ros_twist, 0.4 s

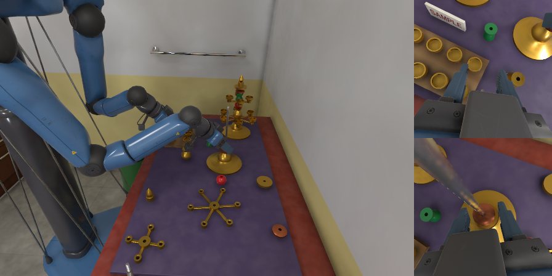R 600 47 99, 54 40 -74, 60 -80 0, 52. L 406 148 105, 64 21 -74, 30 -95 -1, 51. Base. Camera 562 -681 596, -4 84 -54, 100 6 2

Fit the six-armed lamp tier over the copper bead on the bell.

right_twist: {linear: {x: -0.029, y: -0.104, z: 0.055}, angular: {x: 0.00, y: 0.00, z: -0.29}}
right_gripper: {position: 0.052}
left_twist: {linear: {x: 0.000, y: 0.000, z: 0.000}, angular: {x: 0.00, y: 0.00, z: 0.00}}
left_gripper: {position: 0.051}
cmd_vel: {linear: {x: 0.000, y: 0.000}, angular: {z: 0.000}}
